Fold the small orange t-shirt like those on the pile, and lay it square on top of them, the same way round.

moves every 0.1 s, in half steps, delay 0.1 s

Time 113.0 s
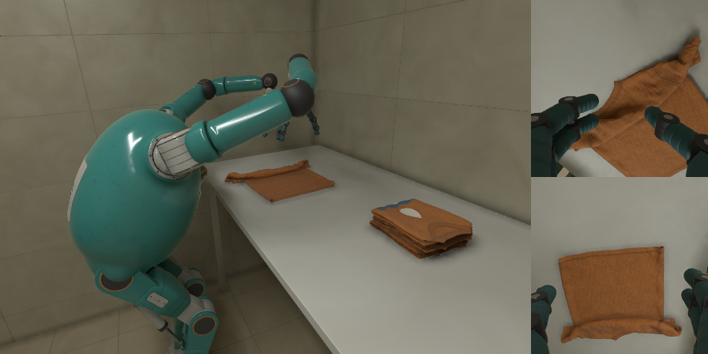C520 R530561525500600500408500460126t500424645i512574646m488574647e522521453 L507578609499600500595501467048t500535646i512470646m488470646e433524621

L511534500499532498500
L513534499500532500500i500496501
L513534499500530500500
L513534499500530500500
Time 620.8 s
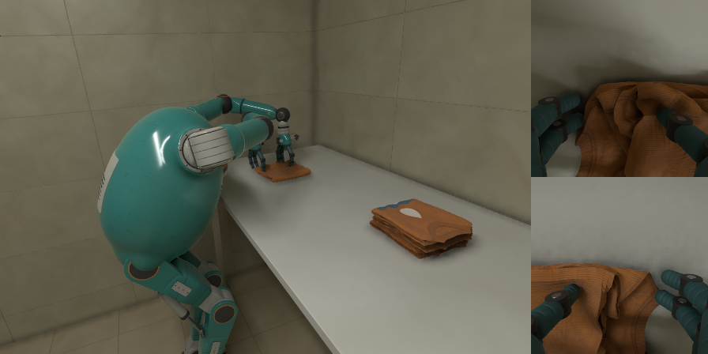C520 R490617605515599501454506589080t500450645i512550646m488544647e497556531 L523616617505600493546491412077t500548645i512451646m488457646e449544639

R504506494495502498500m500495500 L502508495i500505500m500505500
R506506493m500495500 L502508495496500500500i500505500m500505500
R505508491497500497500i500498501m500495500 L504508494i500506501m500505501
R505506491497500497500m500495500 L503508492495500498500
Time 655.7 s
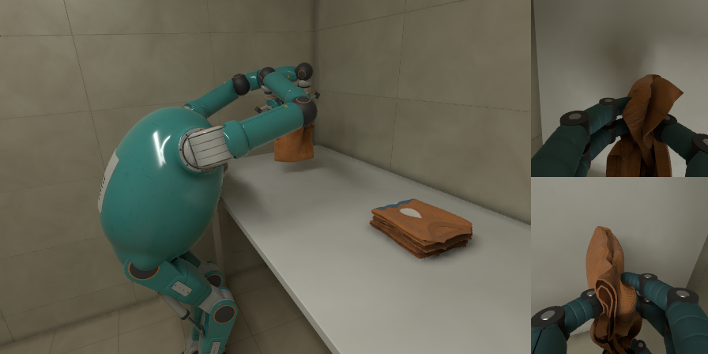C520 R515566586516592536458474587004t500488643i512508645m488509646e531537500 L543565603500596529540527412006t500531644i512508643m488508643e474521613

R527488513509500501500 L527488513508500499500
R529488512508500499500 L527488513510500498500
R529490512506498500500 L527488513510500498500
R526490511507498502500 L526490511508500499500
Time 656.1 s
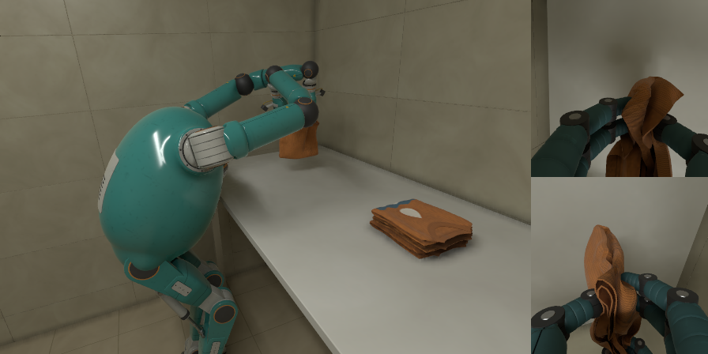C520 R521564589516590541457469585004t500488643i512508645m488509646e532538499 L549563606500594535540532414006t500531644i512508643m488508643e478520608

R524492512507500502500 L526490511506500500500
R521492511506500500500m500482492 L523490510506502500500
R519494510506498500500 L518492508506502500500
R516494507 L514494508506500500500
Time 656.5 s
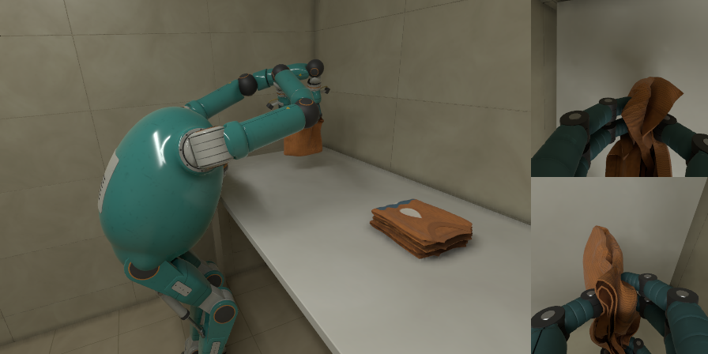C520 R526562592515588545457464583004t500488643i512508645m488509646e532539498 L554561608501592539540536415006t500531644i512507643m488507643e482520602

Rm500482491 L509496505
hold
hold
hold
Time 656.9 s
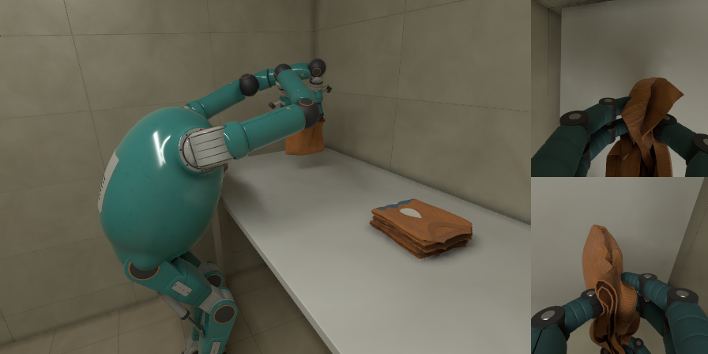C520 R528561593514588546457464582004t500488643i512508645m488509646e532539498 L556560609501591541540537416006t500531644i512507643m488507643e483521599

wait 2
B500499500
B500497500
B500494500
B500492500
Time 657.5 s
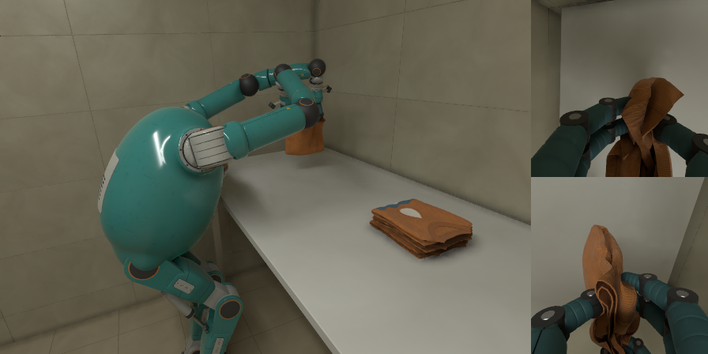C520 R528561592514588546457464582004t500488643i512508645m488509646e533539497 L556560609501591541540537416006t500531644i512507643m488507643e483521599

B500489500
B500487500
B500485500
B500482500
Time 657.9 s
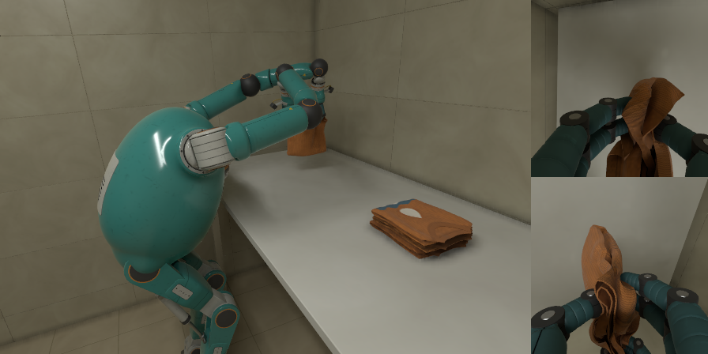C520 R529561588514588546457464582004t500488643i512508645m488509646e534539493 L558560605501591541540537416006t500531644i512507643m488507643e485521594

B500480500
B500478500
B500476500
B500474500
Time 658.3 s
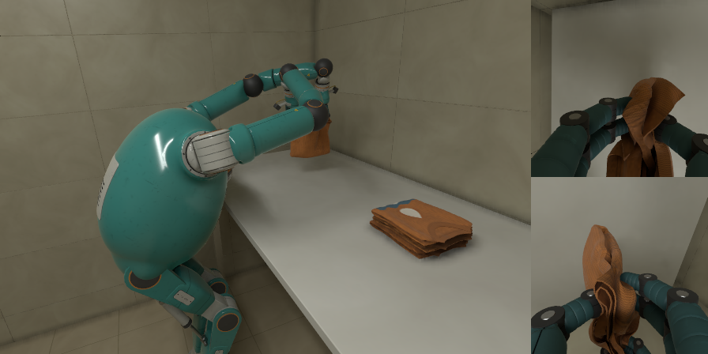C520 R533561580514588546457464582004t500488643i512508645m488509646e538539485 L561560597501591541540537416006t500531644i512507643m488507643e489521587

B500472500
B500470500
B500469500
B500468500
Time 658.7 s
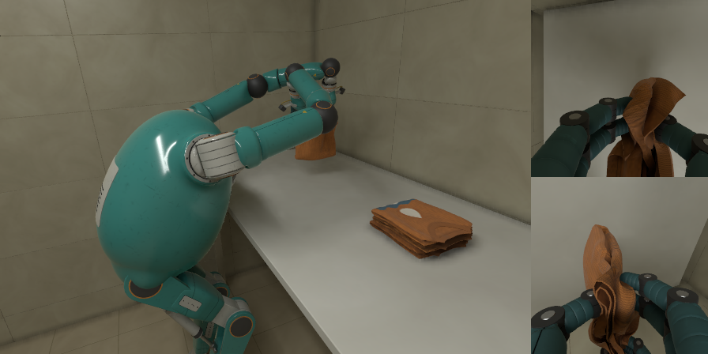C520 R538561569514588546457464582004t500488643i512508645m488509646e543539474 L566560586501591541540537416006t500531644i512507643m488507643e494521575

B500466500
B500465500
B500464500
B500463500
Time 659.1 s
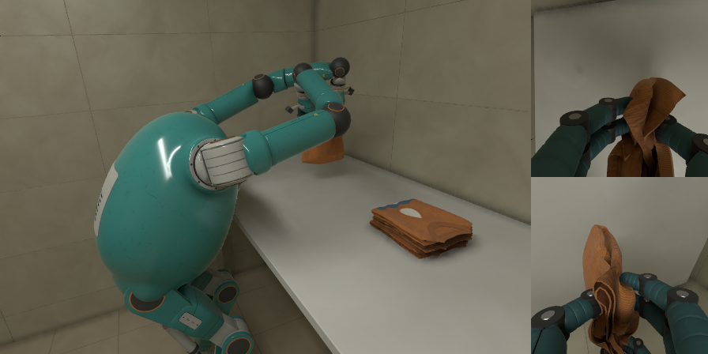C520 R544561555514588546457464582004t500488643i512508645m488509646e549539461 L572560572501591541540537416006t500531644i512507643m488507643e499521562

B500461500
B500461499
B500461499
B500460500
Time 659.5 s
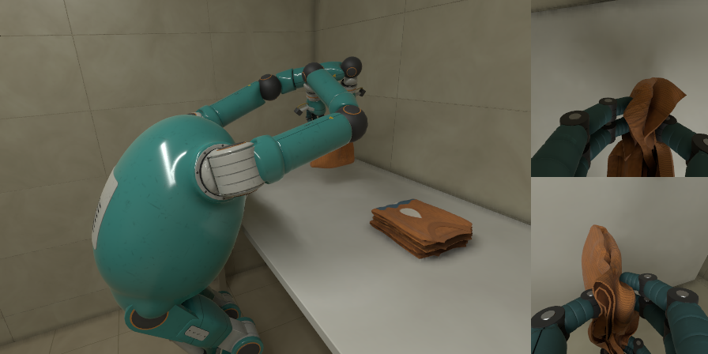C520 R550561540514587546457464583004t500488643i512508645m488509646e555539445 L579560556501591541540537416006t500531644i512507643m488507643e506521546

B500460501
B500460500
B500460500
B500461500
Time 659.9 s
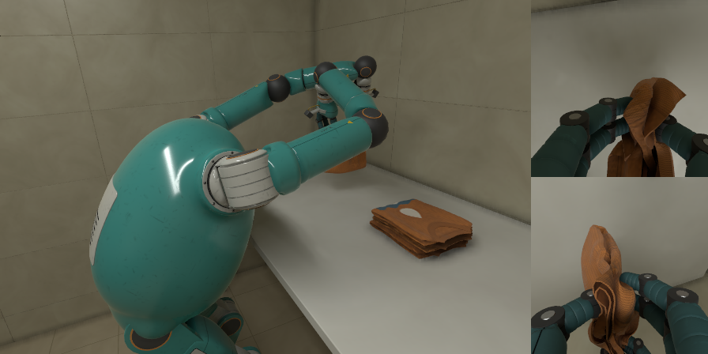C520 R557561524514587546457464583004t500488643i512508645m488509646e562539429 L586560540501591541540537416006t500531644i512507643m488507643e513521530

B500461500
B500461500
B500462500
B500463500
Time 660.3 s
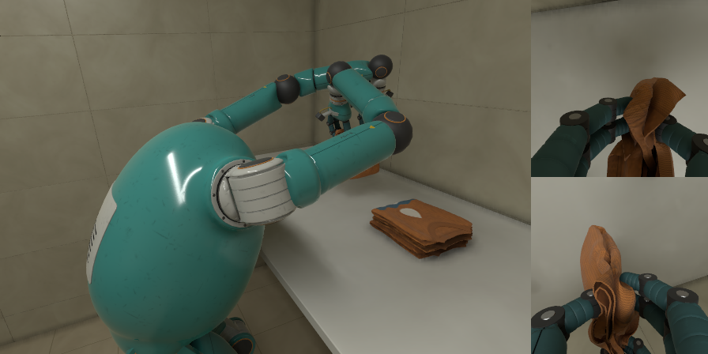C520 R564561508514588546457464583004t500488643i512508645m488509646e569539413 L593560525501591541540537416006t500531644i512507643m488507643e520521515

B500464500
B500465500
B500467499
B500468499
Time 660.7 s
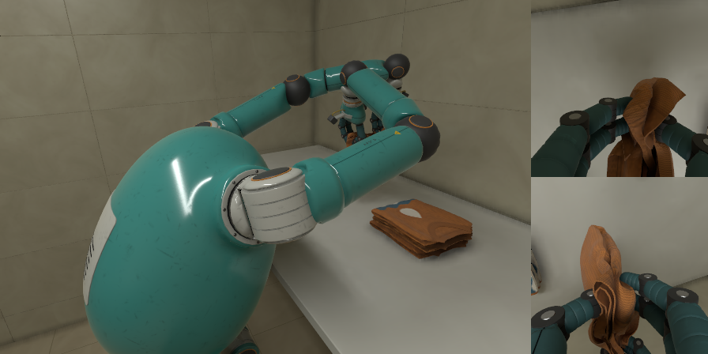C520 R571561493514587546457464582004t500488643i512508645m488509646e575539399 L599560510501591541540537416006t500531644i512507643m488507643e526521500

B500469500
B500471500
B500473500
B500475500
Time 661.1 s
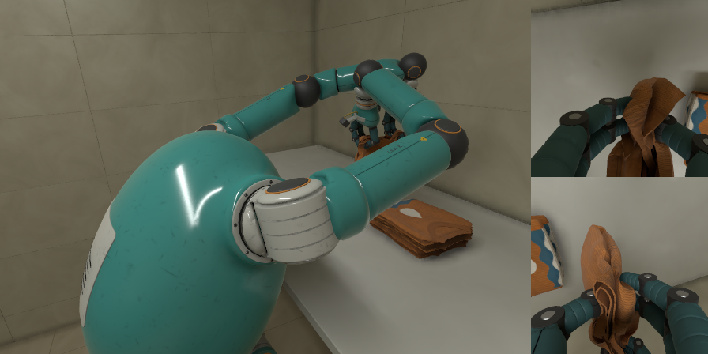C520 R576561481515587546457464583004t500488643i512508645m488509646e581539386 L605560497501591541540537416006t500531644i512507643m488507643e532521487

B500477500
B500479500
B500481500
B500483500
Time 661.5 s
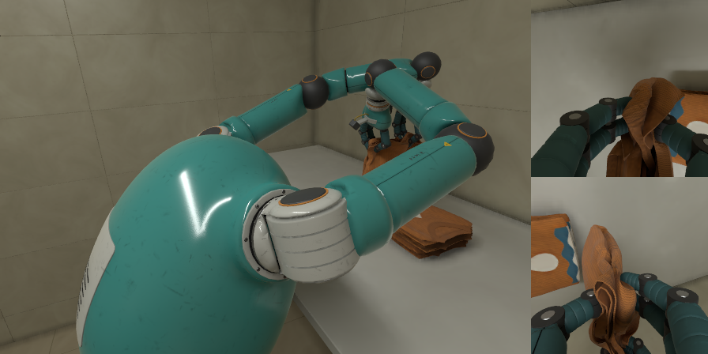C520 R580561471515587546457464583004t500488643i512508645m488509646e585539377 L609560488501591541540537416006t500531644i512507643m488507643e536521478

B500485500
B500488500
B500490500
B500493500
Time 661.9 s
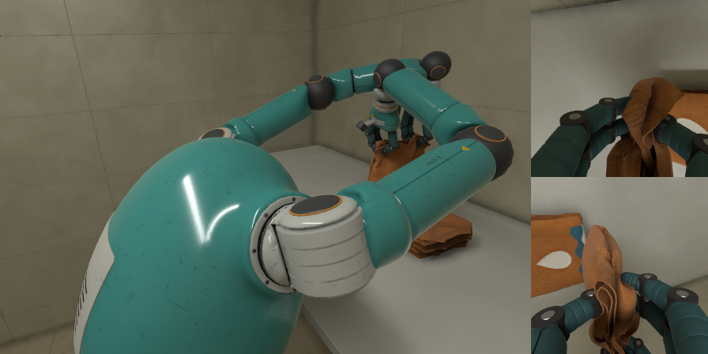C520 R583561465515587546457463583004t500488643i512508645m488509646e587539371 L611560482501591541540537416006t500531644i512507643m488507643e539521472

B500495500
hold
hold
hold
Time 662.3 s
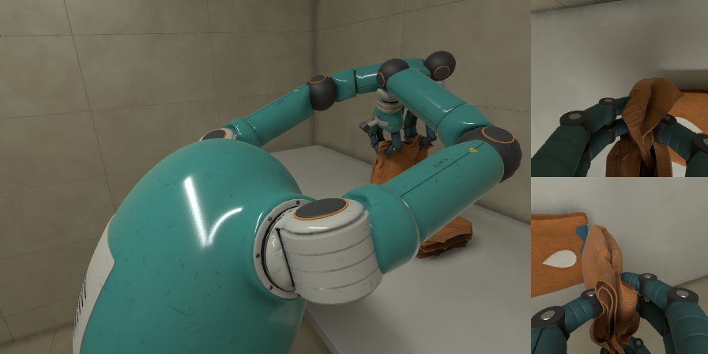C520 R584561463515587546457464583004t500488643i512508645m488509646e588539368 L612560480501591541540537416006t500531644i512507643m488507643e540521470

hold
R499500503 L499500503 B500498500
R497500508 L497500508 B500496500
R495500510 L495500510 B500494500
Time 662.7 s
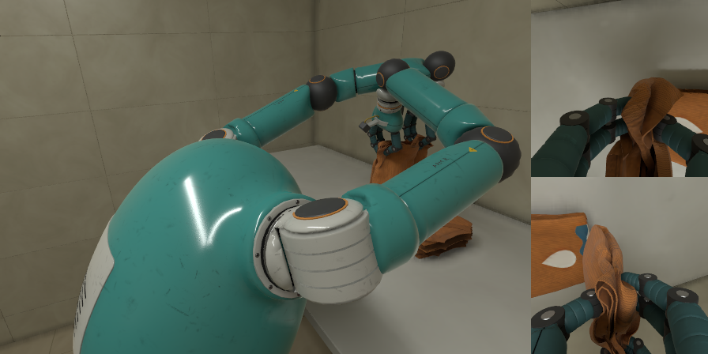C520 R584561463515588546457464583004t500488643i512508645m488509646e588539368 L612560480501591541540537416006t500531644i512507643m488507643e539521470

R494500513 L494500513 B500492500
R492500518 L492500518 B500490500
R491498521 L491500521 B500488500
R490498523 L490500523 B500487500
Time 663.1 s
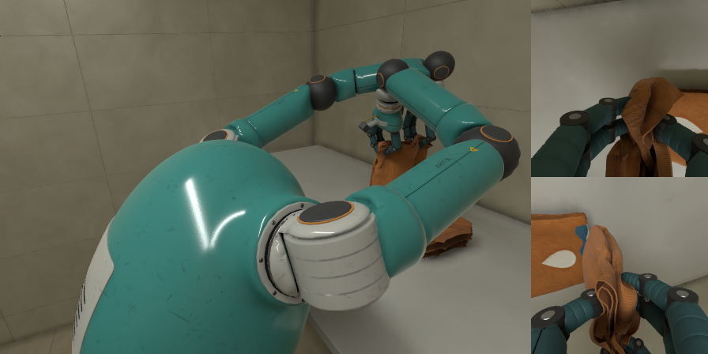C520 R584561464515588546457464583004t500488643i512508645m488509646e588538368 L612560480501591541540537416006t500531644i512507643m488507643e539520469

R488500524 L489500526 B500486500
R487502527 L488500529 B500485500
R488500529 L488500529 B500485500
R488500529 L488500529 B500485500
